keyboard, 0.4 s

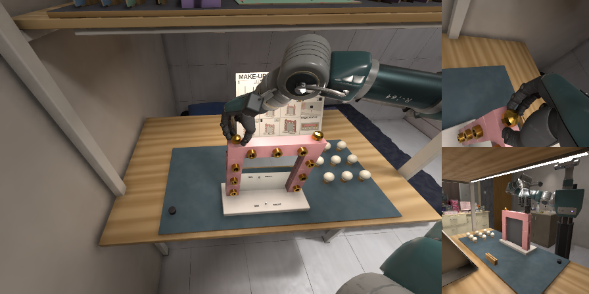R 41 303 339, 0 100 0, -73 0 69, 24, tips 15 27 124, 24 67 126, 6 66 126, -10 41 66, -21 39 59. Base. Head -17 45. Camera 592, 0 71 71, 100 0 0

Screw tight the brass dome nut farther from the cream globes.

> s1 e19 x5 thumb 0 4 0 index 0 4 0 middle 0 -2 0
